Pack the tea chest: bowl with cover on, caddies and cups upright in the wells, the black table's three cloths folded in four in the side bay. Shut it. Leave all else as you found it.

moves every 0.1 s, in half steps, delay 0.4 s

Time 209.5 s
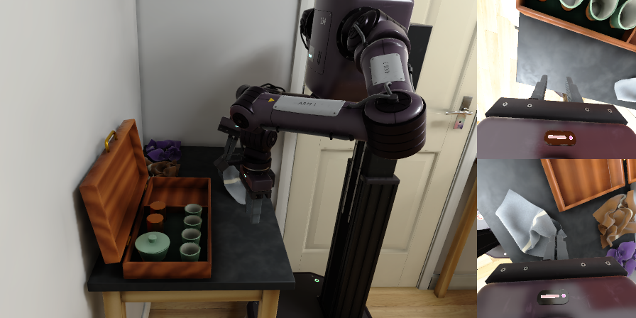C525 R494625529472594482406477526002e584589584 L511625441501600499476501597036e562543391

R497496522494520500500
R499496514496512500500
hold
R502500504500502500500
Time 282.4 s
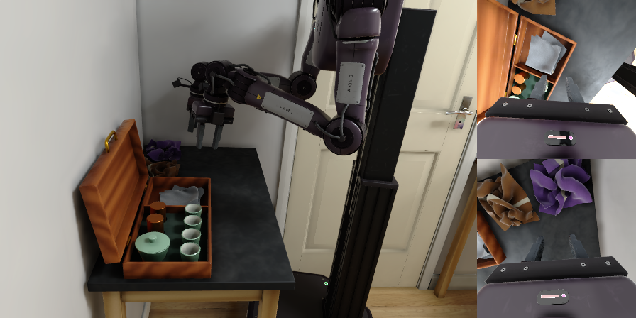C525 R460618575486599498516504599050e559570574 L479602494486599499592514537038e566572457

R479488473496556492500
R479486475496556492500
R481486475496556494500e466482495
R483486475498554494500e470484497
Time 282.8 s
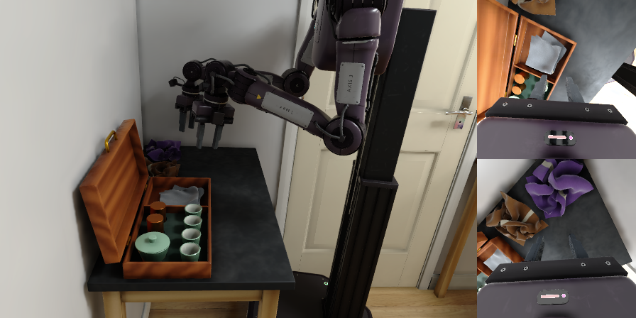C525 R455617569490599497551508585050e553568573 L479602495486599499592514537038e566572457

R485486479498552494500e468482495
R485484481500548494500e468482493
R487486485500544494500e470482495
R491488486500538496500
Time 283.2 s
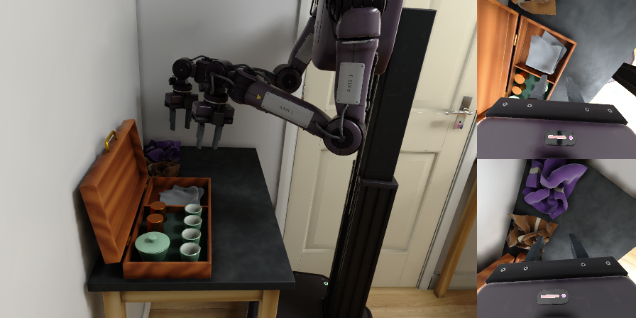C525 R450614563494600498583506556050e545564571 L479602494486599499592514537038e566572457

R494488488502530498500
R496490492502524498500
R498492496500518498500
R500496498500510500500
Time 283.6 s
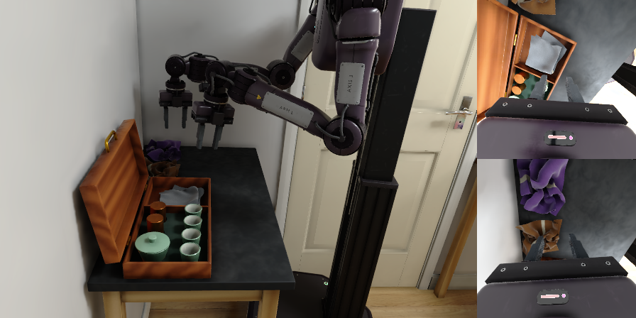C525 R447611559499600499597502523050e539561570 L479602494486599499592514537038e566572457

hold
hold
hold
hold
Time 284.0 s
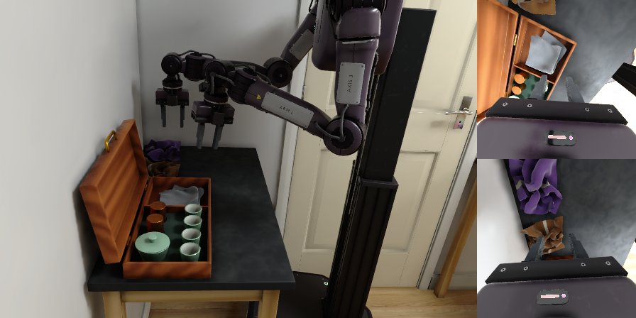C525 R446610557500600500600500507050e536559570 L479602494486599499592514537038e566572457

hold
R502498504
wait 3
R504504500 L502504500
R504516500e494514500 L502516500e494518504
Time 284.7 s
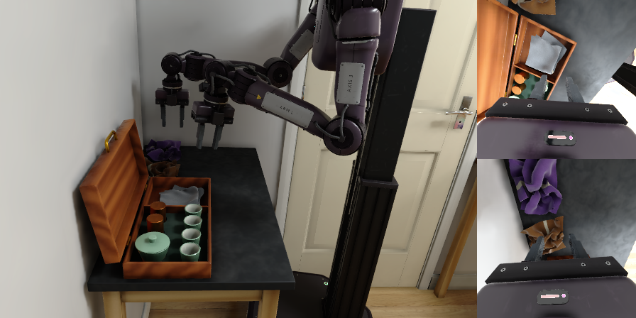C525 R445610558500600500600500507050e536559570 L479602494486599499592514537038e566572457

R502532502e494532500 L502532500e494536504
R502544502e494540500 L502544500e494544504
R502550500e494538500 L502552502e498542502
R502546500e494536500 L502546502e496540502
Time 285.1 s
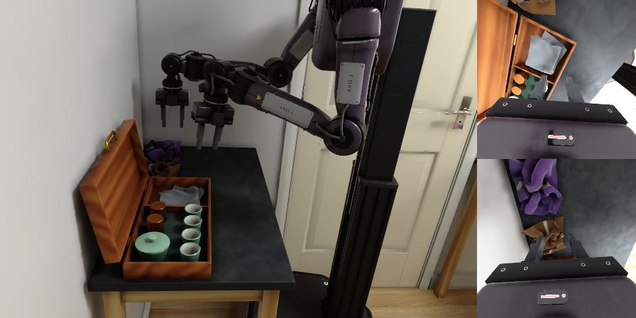C525 R446611558500600500600500507050e536559570 L479603494486599499592514537038e566572457

R504540500e494536500 L502538500e494540502
R504536502e494536500 L502536500e494540504
R504536502e494536500 L504536500e494540504
R502534500e494536500 L502534500e494540504
